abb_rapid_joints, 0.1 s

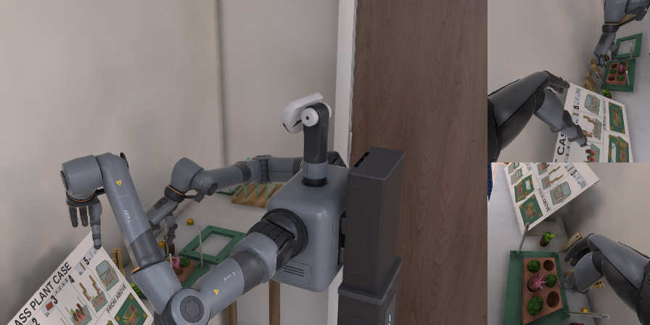R joints 65 35 -56 119 59 -74 34, 483 108 136, 0 0 -100, 55 83 0, 35, tips 16 21 124, 26 72 124, 6 73 125, -13 41 62. L joints 16 81 32 110 108 -100 -8, 450 399 332, 0 -1 -100, -77 64 -1, 96, tips 17 13 122, 29 -106 123, 6 -107 125, -18 -107 121. Torso joints 571. Camera -452 1290 1015, 44 -81 -39, -88 -47 -3
T_ROB_R: MoveAbsJ [65.1,35.5,-56.5,118.5,58.7,-73.8,33.6], vmax, fine, tool0;
T_ROB_R: g_MoveTo 34.9;
T_ROB_R: Set_thumb [16.2,21.1,123.6];
T_ROB_R: Set_index [25.9,72.4,124.3];
T_ROB_R: Set_middle [5.6,72.7,124.9];
T_ROB_R: Set_ring [-13.3,41.2,61.7];
T_ROB_L: MoveAbsJ [15.9,81.1,32.3,109.7,107.7,-100.4,-8.3], vmax, fine, tool0;
T_ROB_L: g_MoveTo 96.0;
T_ROB_L: Set_thumb [16.9,12.7,122.0];
T_ROB_L: Set_index [29.1,-106.0,123.5];
T_ROB_L: Set_middle [5.6,-106.9,124.6];
T_ROB_L: Set_ring [-18.0,-107.0,121.0];
Set_torso [571.1];

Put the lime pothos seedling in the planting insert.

T_ROB_R: MoveAbsJ [72.1,30.5,-55.3,116.0,57.2,-81.5,46.0], vmax, fine, tool0;
T_ROB_R: g_MoveTo 35.5;
T_ROB_R: Set_thumb [16.3,20.7,123.6];
T_ROB_R: Set_index [25.6,72.9,124.3];
T_ROB_R: Set_middle [5.6,72.9,124.8];
T_ROB_R: Set_ring [-13.3,40.2,65.7];
T_ROB_L: MoveAbsJ [15.7,80.9,32.6,109.6,107.6,-100.5,-8.9], vmax, fine, tool0;
Set_torso [572.2];
